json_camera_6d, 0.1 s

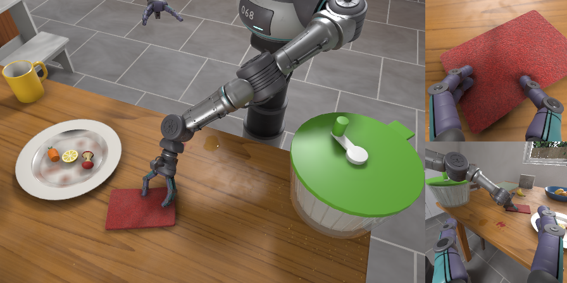R -136 -332 915, 27 78 -57, -96 14 -26, 83, tips 0 -50 96, 8 49 97, -8 49 97. L -135 132 797, -32 95 6, -86 -32 39, 51, tips 0 32 96, 8 -30 97, -8 -30 97. Camera 1498, 0 -65 -76
{"right": {"position": [-0.136, -0.332, 0.915], "rotation": [0.125, -0.615, -0.778, -0.956, 0.137, -0.261], "gripper": 0.083, "thumb": [0.000, -0.050, 0.096], "index": [0.008, 0.049, 0.097], "middle": [-0.008, 0.049, 0.097]}, "left": {"position": [-0.135, 0.132, 0.797], "rotation": [-0.392, -0.073, -0.917, -0.863, -0.315, 0.394], "gripper": 0.051, "thumb": [0.000, 0.032, 0.096], "index": [0.008, -0.030, 0.097], "middle": [-0.008, -0.030, 0.097]}}

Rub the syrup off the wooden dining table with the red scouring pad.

{"right": {"position": [-0.137, -0.332, 0.915], "rotation": [0.125, -0.615, -0.778, -0.956, 0.136, -0.261], "gripper": 0.083, "thumb": [0.000, -0.050, 0.096], "index": [0.008, 0.049, 0.097], "middle": [-0.008, 0.049, 0.097]}, "left": {"position": [-0.126, 0.113, 0.814], "rotation": [-0.324, 0.002, -0.946, -0.922, -0.223, 0.315], "gripper": 0.052, "thumb": [0.000, 0.033, 0.096], "index": [0.008, -0.031, 0.096], "middle": [-0.008, -0.031, 0.096]}}
